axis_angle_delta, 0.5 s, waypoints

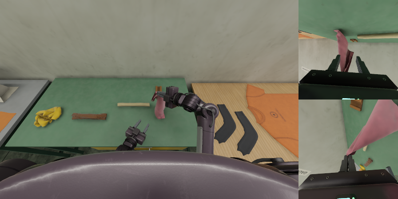R 491 -61 1161, 63 62 -47, -60 0 -80, 2. L 352 35 1023, 84 -44 -31, 46 89 1, 50. Base. Head 0 56. Camera 123 -1 1643, 56 0 -83, 0 -100 0

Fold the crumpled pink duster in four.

right position: 0.0 -0.1 0.0; rotation: 0.26 -0.96 -0.07 0.1; gripper: 0.2
left position: 3.3 1.5 0.3; rotation: 0.14 -0.29 -0.94 8.7; gripper: 4.4
base: 0.0 0.0 0.0
